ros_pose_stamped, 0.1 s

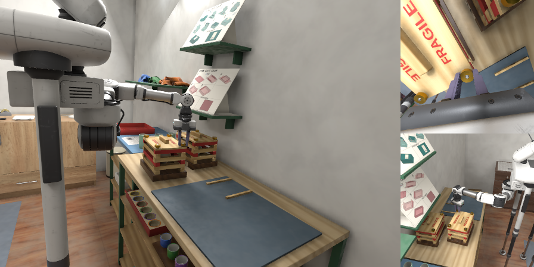R 681 214 185, 0 0 -100, 93 -36 0, 27. Base. Camera 116 -753 490, 55 80 -21, 83 -55 9
pose: {position: {x: 0.6808, y: 0.2139, z: 0.1849}, orientation: {x: 0.823, y: 0.567, z: -0.001, w: 0.000}}
gripper: {position: 0.0270}
base: {forward: 0.0000, left: 0.0000, turn_left: 0.000}

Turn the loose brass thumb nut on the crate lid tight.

pose: {position: {x: 0.6808, y: 0.2139, z: 0.1850}, orientation: {x: 0.925, y: 0.380, z: -0.001, w: 0.000}}
gripper: {position: 0.0180}
base: {forward: -0.0001, left: 0.0000, turn_left: 0.000}
